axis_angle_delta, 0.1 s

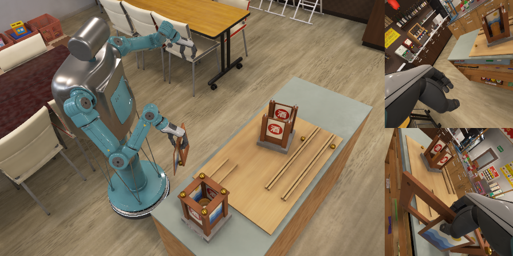R 470 -239 1041, 0 -18 -98, 100 1 0, 14, tips 16 33 124, 21 61 125, 4 62 124. L 440 341 1150, 0 0 -100, -92 -39 0, 30, tips 15 -25 125, 21 -69 126, 4 -69 126. Base. Camera 769 -1096 2101, -17 67 -73, 98 15 -10

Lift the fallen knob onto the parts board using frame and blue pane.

right position: 0.0 0.0 0.1; gripper: 0.1; thumb: 0.3 2.3 -0.8; index: -0.1 -1.7 -0.7; middle: 0.1 -0.8 -0.3
left position: 0.0 0.0 0.0; gripper: 3.0; thumb: 0.0 0.0 0.0; index: 0.0 0.0 0.0
base: 0.3 0.3 -0.3
